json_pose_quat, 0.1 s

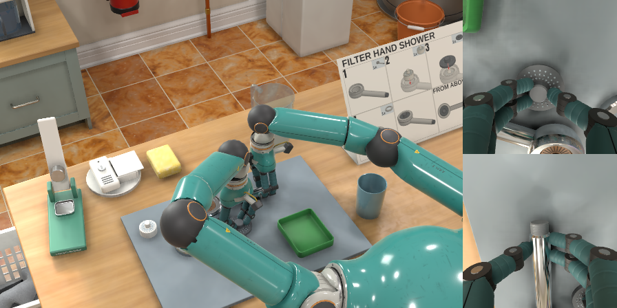R 515 189 35, 0 0 -100, -99 -11 0, 17, tips 0 -16 145, 12 18 146, -12 18 146. L 423 285 37, 2 -4 -100, -38 92 -5, 16, tips 0 17 145, 12 -16 147, -12 -16 147. Base. Camera -691 636 1351, 70 -21 -68, -31 -95 -2
{"right": {"position": [0.515, 0.189, 0.035], "rotation": [0.000, 0.745, -0.667, 0.000], "gripper": 0.017, "thumb": [0.000, -0.016, 0.145], "index": [0.012, 0.018, 0.146], "middle": [-0.012, 0.018, 0.146]}, "left": {"position": [0.423, 0.285, 0.037], "rotation": [0.008, -0.195, 0.980, -0.023], "gripper": 0.016, "thumb": [0.000, 0.017, 0.145], "index": [0.012, -0.016, 0.147], "middle": [-0.012, -0.016, 0.147]}, "base": [0.000, 0.000, 0.000]}

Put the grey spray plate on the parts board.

{"right": {"rotation": [0.001, 0.745, -0.667, -0.001], "gripper": 0.002, "thumb": [0.000, 0.012, 0.131], "index": [0.012, -0.009, 0.133], "middle": [-0.012, -0.009, 0.133]}, "left": {"position": [0.423, 0.286, 0.037], "rotation": [0.008, -0.196, 0.980, -0.023], "gripper": 0.019, "thumb": [0.000, 0.020, 0.145], "index": [0.012, -0.018, 0.147], "middle": [-0.012, -0.019, 0.147]}}
